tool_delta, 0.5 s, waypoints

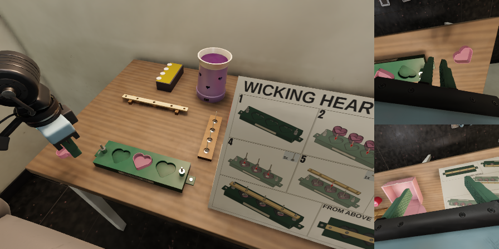R 437 141 -30, 0 100 0, -96 0 27, 110. L -284 381 259, 1 100 1, -78 0 63, 14. Base. Head 16 48. Camera 451, 0 74 67, 100 0 0

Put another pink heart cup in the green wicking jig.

R500500500500500500500 L510589525499500475500 B500500500
